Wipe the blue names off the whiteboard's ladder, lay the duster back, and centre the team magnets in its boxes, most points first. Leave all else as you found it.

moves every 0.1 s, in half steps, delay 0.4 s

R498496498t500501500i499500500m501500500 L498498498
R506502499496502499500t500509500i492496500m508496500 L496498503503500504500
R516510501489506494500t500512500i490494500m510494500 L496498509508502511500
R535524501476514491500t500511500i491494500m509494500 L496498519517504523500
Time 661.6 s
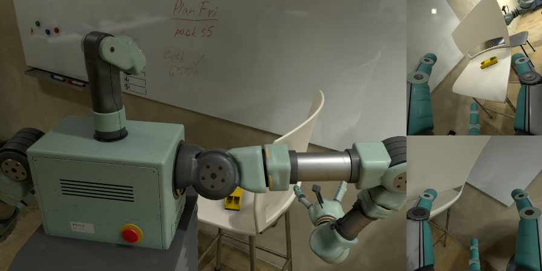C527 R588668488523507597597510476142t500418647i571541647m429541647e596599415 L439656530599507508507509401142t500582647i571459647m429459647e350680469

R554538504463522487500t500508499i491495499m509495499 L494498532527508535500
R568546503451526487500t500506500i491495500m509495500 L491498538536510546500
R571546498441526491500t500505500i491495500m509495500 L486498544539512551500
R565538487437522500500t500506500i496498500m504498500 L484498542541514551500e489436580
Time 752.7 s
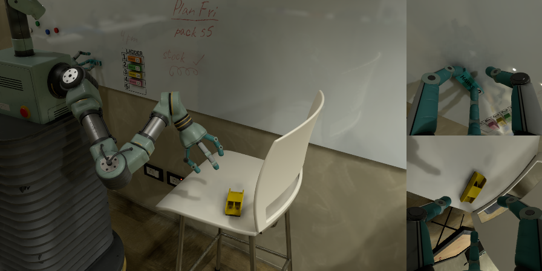C527 R505665531555582484581443486095t500444646i548528646m452528646e433649492 L337649793570484570491401487050t500533647i529484647m471484646e264632695

L531494480
L540494474
L547494468i497500500
L552494465m499499502
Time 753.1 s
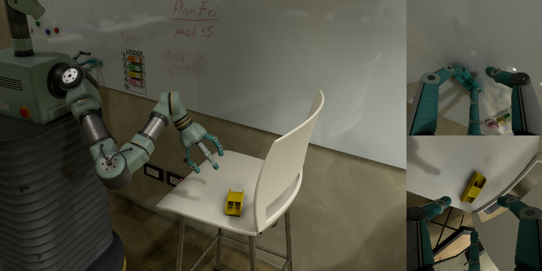C527 R505665531555582484581443486095t500444646i548528646m452528646e433649492 L338649792570485570491401487050t500533647i530484647m472484646e264632695

L556494462
L558494462i496501499m499498502
L558492462
L558492462i494501499
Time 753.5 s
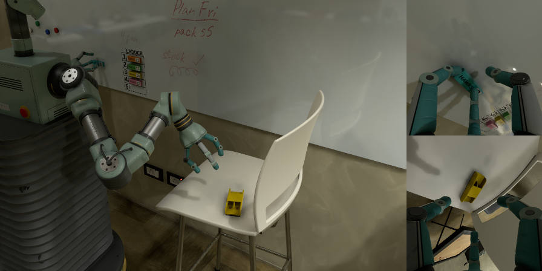C527 R505665530555582484581443486095t500444646i548528646m452528646e433649492 L344649788570485570491401487051t500533647i531482647m472484646e263633694

L560492462i494501499m499497501
L558494462
L558494462i495501499m500497500
L556494462i495501499
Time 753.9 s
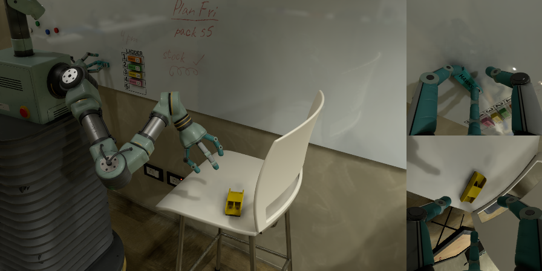C527 R505665530555582484581443486095t500444646i548528646m452528646e433649492 L352649782570485570491401487051t500533647i531483647m471485647e264636694

L558494462
L556494462
L556494462
L556494462i498500500
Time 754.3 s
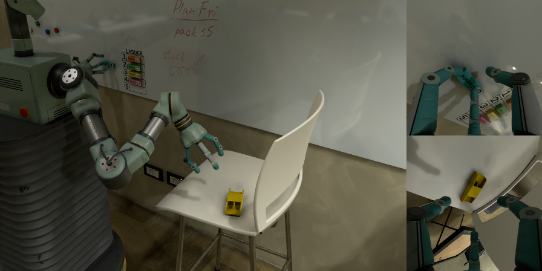C527 R505665530555582484581443486095t500444646i548528646m452528646e433649492 L361648776570485570491401487051t500533647i529484647m471483647e266639693

L554494465m500499501
L547494468
L540494474i498500500
L527494482
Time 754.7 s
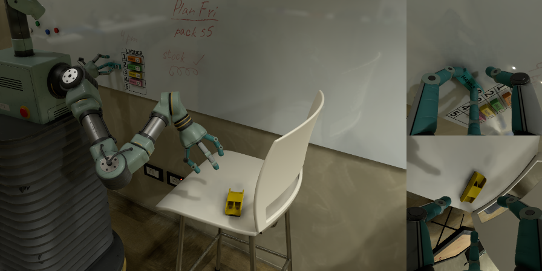C527 R505665530555582484581443486095t500444646i548528646m452528646e433649492 L370648770570485570491401487049t500533647i527484646m471483646e270641694

L520496488i500500499m499499501
L511496494m499499501
L507496496m498499501
Li499500500
